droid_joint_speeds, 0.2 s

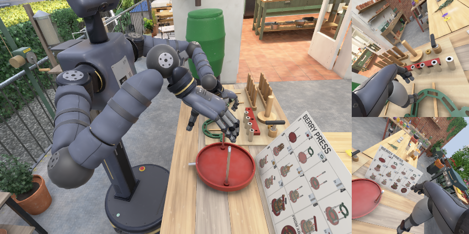R joints 74 57 -44 111 -115 98 -139, 538 -290 387, 0 0 -100, 100 0 0, 96, tips 15 -12 123, 21 106 124, 4 106 125, -13 107 122, -28 104 102. L joints 72 36 -91 103 35 -95 108, 564 189 122, 3 5 -100, -77 -63 -5, 36, tips 15 -21 125, 24 -72 126, 6 -73 125, -10 -40 66, -21 -39 60. Torso joints 737. Base. Camera 598 -703 745, -28 75 -59, 95 28 -10

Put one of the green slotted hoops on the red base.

[-0.01, 0.01, 0.00, 0.01, 0.00, -0.01, 0.00, 0.00, 0.000, 0.000, 0.000, 0.000, 0.000, 0.000, 0.000, 0.000, 0.000, 0.000, 0.000, 0.000, 0.000, 0.000, 0.000, -0.28, 0.00, -0.20, -0.14, -0.29, 0.18, 0.30, 0.63, 0.000, 0.000, 0.000, 0.000, 0.000, 0.000, 0.000, 0.000, 0.000, 0.000, 0.000, 0.000, 0.000, 0.000, 0.000, 0.002, 0.000, 0.000, 0.00]
